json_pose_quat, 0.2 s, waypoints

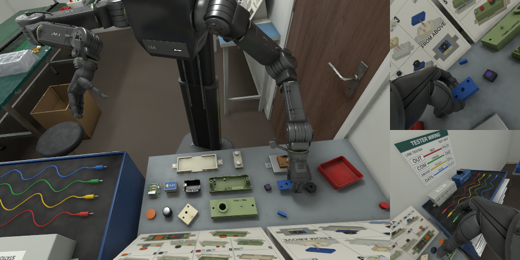R 480 -63 1190, 39 71 -58, 75 -61 -24, 81, tips 13 -10 103, 18 89 104, 3 90 105, -11 90 102, -24 88 86. L 337 559 834, 0 -1 -100, -91 -42 0, 29, tips 13 -19 104, 19 -61 105, 6 -61 105, -8 -34 48, -18 -34 44. Base. Camera 745 453 1563, -55 -35 -76, -40 91 -13
{"right": {"position": [0.480, -0.063, 1.190], "rotation": [0.290, -0.825, -0.332, -0.354], "gripper": 0.081, "thumb": [0.013, -0.010, 0.103], "index": [0.018, 0.089, 0.104], "middle": [0.003, 0.090, 0.105], "ring": [-0.011, 0.090, 0.102], "little": [-0.024, 0.088, 0.086]}, "left": {"position": [0.337, 0.559, 0.834], "rotation": [0.003, 0.843, -0.537, 0.000], "gripper": 0.029, "thumb": [0.013, -0.019, 0.104], "index": [0.019, -0.061, 0.105], "middle": [0.006, -0.061, 0.105], "ring": [-0.008, -0.034, 0.048], "little": [-0.018, -0.034, 0.044]}, "base": [0.000, 0.000, 0.000]}

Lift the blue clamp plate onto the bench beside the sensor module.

{"right": {"position": [0.481, -0.063, 1.190], "rotation": [0.291, -0.824, -0.333, -0.355]}, "left": {"position": [0.338, 0.558, 0.813], "rotation": [-0.004, 0.843, -0.538, 0.001], "gripper": 0.015, "thumb": [0.014, -0.035, 0.100], "index": [0.019, -0.052, 0.104], "middle": [0.005, -0.052, 0.103], "little": [-0.018, -0.035, 0.043]}, "base": [0.000, 0.000, -0.001]}
